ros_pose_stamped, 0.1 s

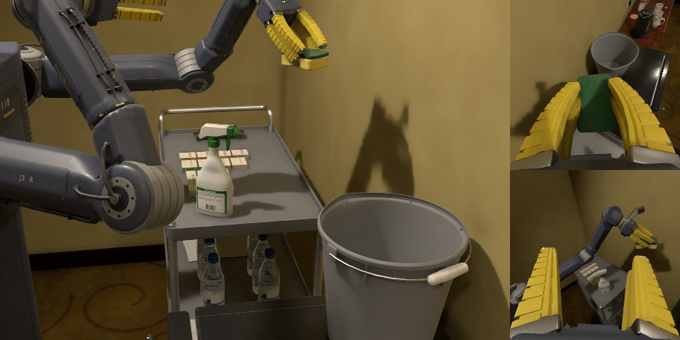R 372 -57 1508, 43 90 -7, 85 -43 -30, 110. L 734 92 1363, 50 -62 -61, -78 -63 -1, 45. Camera 560 -1250 1676, 4 91 -41, 100 -4 1
right_pose: {position: {x: 0.3722, y: -0.0568, z: 1.5085}, orientation: {x: -0.671, y: -0.290, z: -0.515, w: 0.447}}
right_gripper: {position: 0.1101}
left_pose: {position: {x: 0.7344, y: 0.0916, z: 1.3632}, orientation: {x: 0.807, y: -0.389, z: 0.402, w: 0.188}}
left_gripper: {position: 0.0448}

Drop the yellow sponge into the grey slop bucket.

right_pose: {position: {x: 0.3722, y: -0.0569, z: 1.5085}, orientation: {x: -0.671, y: -0.290, z: -0.515, w: 0.448}}
left_pose: {position: {x: 0.7492, y: 0.0390, z: 1.3652}, orientation: {x: 0.812, y: -0.369, z: 0.412, w: 0.184}}
left_gripper: {position: 0.0423}
